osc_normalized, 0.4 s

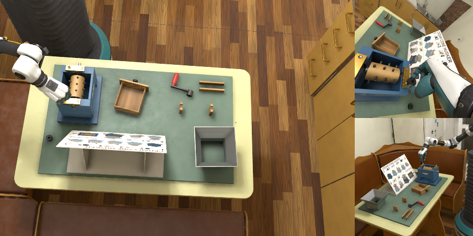R 492 -429 227, 1 1 -100, 98 19 1, 12, tips 15 27 124, 15 63 125, 7 45 63, -10 43 55, -22 42 51. Base. Camera 1145 -796 1817, -13 33 -94, 83 54 8

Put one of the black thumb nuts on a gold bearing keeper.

[0.010, 0.005, -0.015, -0.011, 0.005, 0.000, 1.00, 0.000, 0.000, 0.000, 0.000, 0.000, 0.000, 0.000, 0.000, 0.000, 0.000, 0.000, 0.000, 0.000, 0.000, 0.000, 0.000, 0.000, 0.000]
